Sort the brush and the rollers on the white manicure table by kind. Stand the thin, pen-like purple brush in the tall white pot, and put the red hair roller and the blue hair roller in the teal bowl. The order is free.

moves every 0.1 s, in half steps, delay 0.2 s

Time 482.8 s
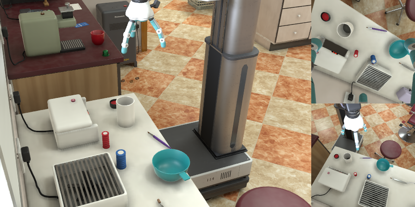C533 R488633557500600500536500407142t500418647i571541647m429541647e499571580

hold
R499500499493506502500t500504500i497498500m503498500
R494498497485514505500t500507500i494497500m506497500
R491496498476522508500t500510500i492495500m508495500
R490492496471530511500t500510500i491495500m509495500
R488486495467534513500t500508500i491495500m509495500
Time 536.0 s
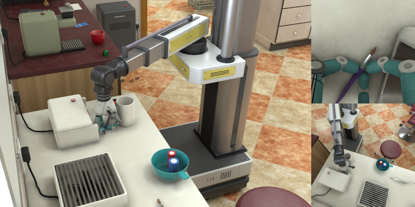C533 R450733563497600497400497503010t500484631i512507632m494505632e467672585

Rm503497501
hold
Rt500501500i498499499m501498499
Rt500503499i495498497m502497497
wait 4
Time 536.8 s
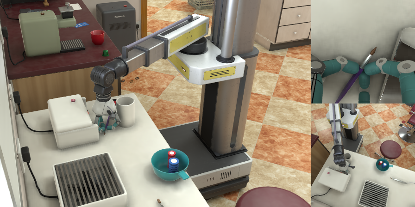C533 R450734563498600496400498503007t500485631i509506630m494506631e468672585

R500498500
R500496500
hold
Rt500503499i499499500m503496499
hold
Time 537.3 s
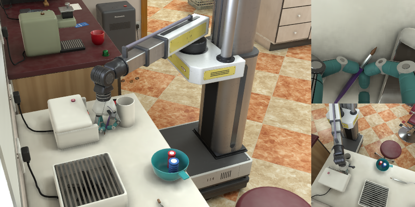C533 R450733563498600496400498503006t500484632i509506630m495505631e468672585

hold
hold
Rt500504499i498498499m503496498
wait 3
R500496500
R500484500e500484497
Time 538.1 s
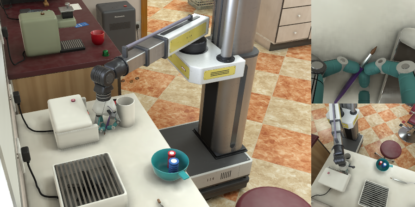C533 R450733563497600496400498503006t500485632i509505631m495505632e468672585

R500468500e500468497
R500452500e500458500
R500442500e500454500
R500440500e500454500
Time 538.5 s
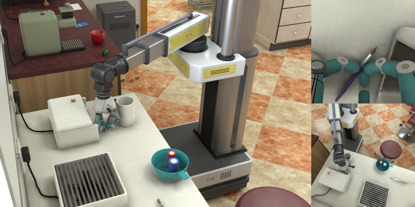C533 R450729563497600496400498503006t500485633i509505631m495505632e468666585

R500442500e500456500
R500442500e500456500
R500446500e499456499
R500456500e499456499
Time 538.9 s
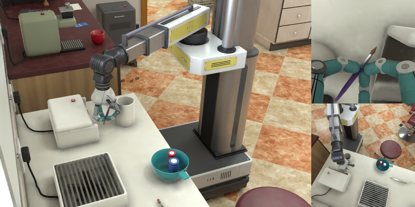C533 R450718563497600496400497503006t500485633i509505631m495505632e468656586

R500474500e499474499
hold
hold
hold
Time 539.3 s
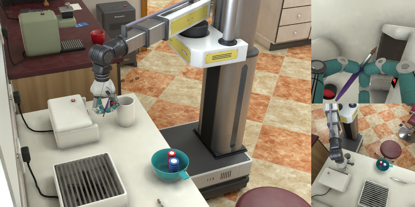C533 R451711563497600496400498503006t500485633i509505631m495505632e468650585

hold
R500500500496502504500
R499498501489502509500
R503494503482502514500
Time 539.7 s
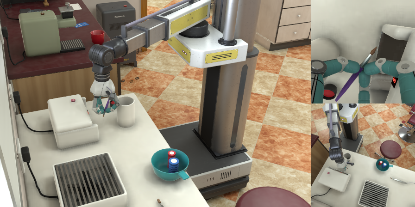C533 R450711563496600495400497503006t500485633i509505631m495505632e468650586

R503490503477504517500
R504484504471504520500
R507478504468504520500
R507472504466502520500
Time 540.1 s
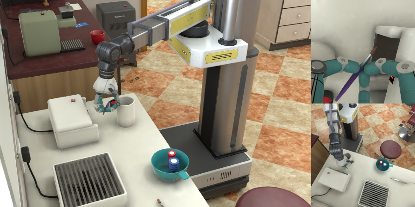C533 R451709563484597480401486507006t500485633i509505631m495505632e476650596

R509466502464502519500
R510462504463500518500
R513456504464498516500
R514452505463496515500
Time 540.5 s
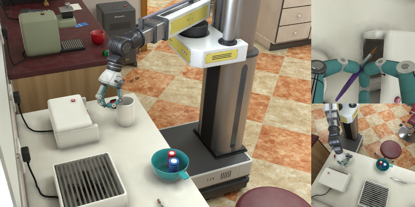C533 R452702563472585456404475513006t500485633i509505631m495505632e485650610

R517448505461494511500
R519446503462490506500
R520446502462488503500
R517448496463484496500
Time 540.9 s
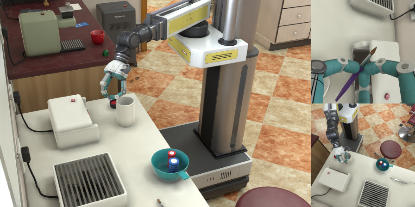C533 R456691563468567433405472516006t500485633i509505631m495505632e492650624

R514454491468480490500
R521464495474476484500
R534474501482474481500
R540486509489472479500
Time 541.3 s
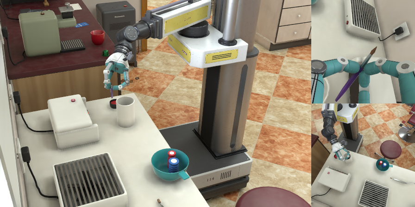C533 R460682562483552416402481509006t500485633i509505631m495505632e489650631

R539494508496472480500
R530498506499476486500
R523500502502478489500
R517500499501482490500
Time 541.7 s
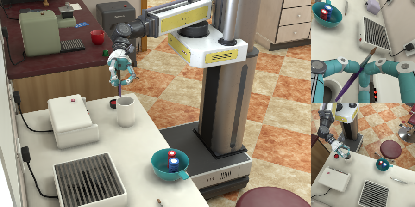C533 R468680563505548413401494491006t500485633i509505631m495505632e484650634

R514500499501486493500
R508500500501492496500
hold
hold
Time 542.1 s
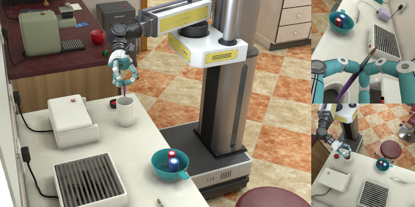C533 R472680563517548414402500480006t500485633i509505631m495505632e481650633

hold
R500510500507500501500m503496497
R500522497511500502500
R500532497519500503500
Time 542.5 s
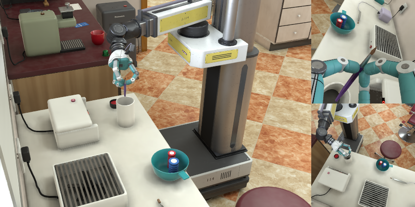C533 R472681563517550415402500480006t500485633i509505631m495505632e480650632

R501538499523500504500t500503498
R502540504524500506500m502496497
R502538510524500506500i498499499
R500538518526500504500t500502499i499499499m502497498
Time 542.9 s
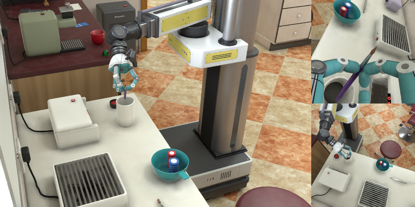C533 R472688563516562423402500480006t500485632i509505631m495505632e481650628

R500536521526500504500
R500534524523500504500
R500530524523500504500m501497498
R498526520520500505500
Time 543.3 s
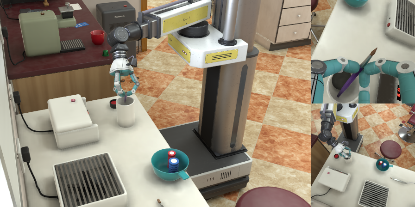C533 R472696568513575436402500480006t500485633i509505631m495505632e482650625

R498520514516500503500
R499514510513500501500
R499510507510500501500
hold
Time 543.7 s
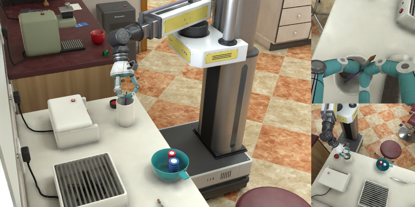C533 R471701571511583445402500480006t500485633i509505631m495505632e482650623

R500502500
hold
R500500500
Rt500502499m501497499
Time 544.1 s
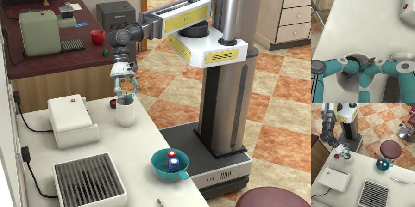C533 R471702572511584447402500480006t500485633i509505631m495505632e482650623

Rt500501500i499500500m500499500
Rt500499500i501500500m499500500
hold
Rt500499500i501501500m499501500
Rt500499500i501501500m499501500
Rt500497500i503502500m497502500
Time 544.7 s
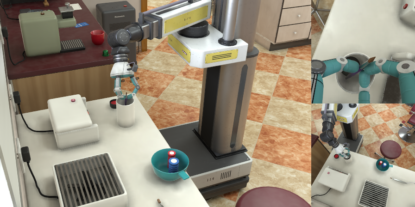C533 R471702572511584447402500480008t500483633i510505631m494506633e482650623

Ri503502500m495502499
Rt500499500i503502501m492503500
Rt500502499i502501501m494502500
Ri502501501
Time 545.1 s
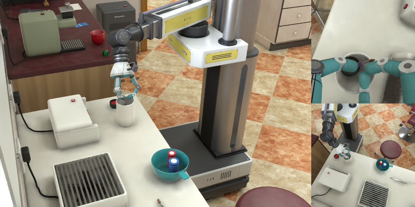C533 R471702572511584447402500480014t500481633i512507631m491508632e482650623

hold
Rt500501500m499499500
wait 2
R501492501493500499500t500496500i503502500m497502500
R500484503486500498500t500493500i506504500m494504500
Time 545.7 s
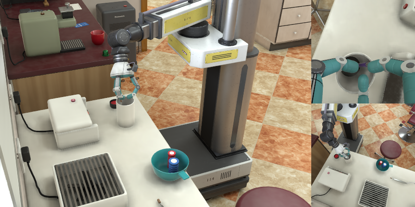C533 R471702572511584447402500480018t500483632i514508632m486508632e482650623

R499476507481500497500t500490500i509505500m491505500
R498470509477500496500t500489501i510505500m490506500
R493460510470500494500t500489503i510506503m490506503
R487454515468500493500t500489507i510506507m490506507
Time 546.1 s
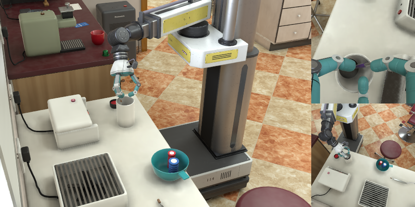C533 R471698572512578439402500480034t500474633i521513632m479512632e482650629

R476454524470500494500t500492508i509505510m491505510
R466458531474500496500i506503507m494503507
R462466536480500495500t500497503
R462476536486500498500t500499501
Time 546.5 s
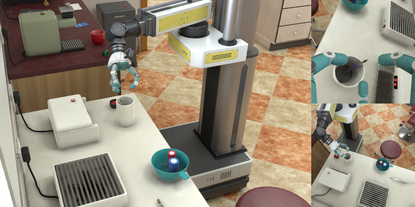C533 R468688576515562423402500480062t500461641i534520641m466520641e478650640

R465482533490500499500
R472488526493500499500t500501499
R484494515
Rt500499500
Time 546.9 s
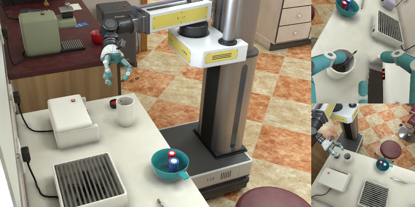C533 R461683583516554418402500480065t500460642i535520643m465520643e472650646

hold
hold
hold
hold
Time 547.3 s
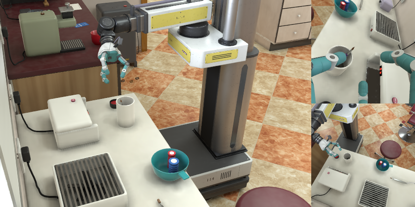C533 R459683584517553417402500480065t500460642i535520643m465520643e470650648

hold
hold
hold
hold
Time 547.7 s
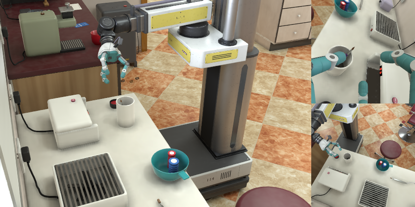C533 R459683584517553417402500480065t500460642i535520643m465520643e471650648

hold
hold
hold
hold
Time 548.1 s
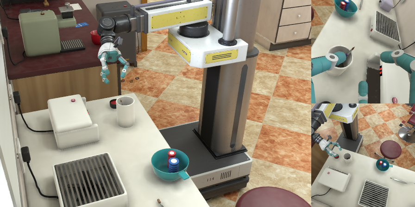C533 R459683584517553417402500480065t500460642i535520643m465520643e471650648

done
